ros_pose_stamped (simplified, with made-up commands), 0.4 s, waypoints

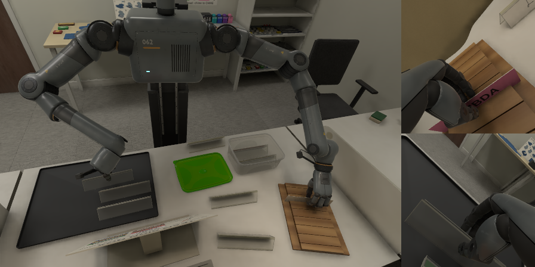R 325 -271 42, 1 -1 -100, -95 -30 -1, 17, tips 15 28 123, 25 62 125, 6 61 124, -13 41 61. L 523 556 46, 2 1 -100, -98 21 -1, 16, tips 17 -31 124, 25 -63 124, 6 -63 125, -14 -63 121. Base. Camera 915 -9 814, -72 15 -68, 14 99 7
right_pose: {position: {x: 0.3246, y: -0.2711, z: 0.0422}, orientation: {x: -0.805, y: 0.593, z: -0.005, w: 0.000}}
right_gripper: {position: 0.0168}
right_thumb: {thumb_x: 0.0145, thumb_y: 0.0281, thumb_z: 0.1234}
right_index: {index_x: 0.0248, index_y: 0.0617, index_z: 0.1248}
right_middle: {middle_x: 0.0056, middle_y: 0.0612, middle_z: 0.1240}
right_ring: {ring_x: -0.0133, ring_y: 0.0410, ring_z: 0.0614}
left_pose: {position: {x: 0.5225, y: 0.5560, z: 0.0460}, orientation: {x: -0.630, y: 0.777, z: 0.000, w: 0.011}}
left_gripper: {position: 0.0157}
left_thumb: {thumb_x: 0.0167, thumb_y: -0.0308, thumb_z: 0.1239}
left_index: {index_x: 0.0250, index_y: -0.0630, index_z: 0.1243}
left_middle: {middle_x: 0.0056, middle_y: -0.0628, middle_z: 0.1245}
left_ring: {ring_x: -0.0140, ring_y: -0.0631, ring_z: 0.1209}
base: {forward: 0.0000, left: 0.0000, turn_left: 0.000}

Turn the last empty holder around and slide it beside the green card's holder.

right_pose: {position: {x: 0.3231, y: -0.2669, z: 0.0402}, orientation: {x: -0.804, y: 0.595, z: -0.003, w: 0.002}}
right_gripper: {position: 0.0021}
right_thumb: {thumb_x: 0.0175, thumb_y: 0.0361, thumb_z: 0.1224}
right_index: {index_x: 0.0249, index_y: 0.0575, index_z: 0.1238}
right_middle: {middle_x: 0.0056, middle_y: 0.0574, middle_z: 0.1225}
right_ring: {ring_x: -0.0132, ring_y: 0.0410, ring_z: 0.0613}
left_pose: {position: {x: 0.5233, y: 0.5561, z: 0.0461}, orientation: {x: -0.631, y: 0.776, z: 0.000, w: 0.014}}
left_gripper: {position: 0.0160}
left_thumb: {thumb_x: 0.0168, thumb_y: -0.0314, thumb_z: 0.1240}
left_index: {index_x: 0.0254, index_y: -0.0634, index_z: 0.1243}
left_middle: {middle_x: 0.0056, middle_y: -0.0626, middle_z: 0.1245}
left_ring: {ring_x: -0.0143, ring_y: -0.0627, ring_z: 0.1209}
